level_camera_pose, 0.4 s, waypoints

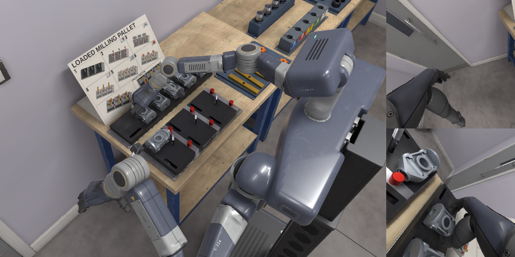R -174 1162 941, -26 94 22, -64 1 -77, 64, tips 16 8 124, 24 87 126, 6 86 125, -10 40 66, -22 39 59. L -212 944 413, 7 99 -13, 97 -10 -24, 96, tips 15 12 123, 21 -106 124, 4 -106 125, -13 -107 122, -28 -104 102. Base. Camera 1215, 3 81 59, 100 -3 0
R456790485474594522436501423064t500500500i500500500m500500500r500500500l500500500 L447736353507599487597490476096t500500500i500500500m500500500r500500500l500500500 B500500500

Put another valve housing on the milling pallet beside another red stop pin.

R456794485474594522436501423050t499507500i500493500m500492500
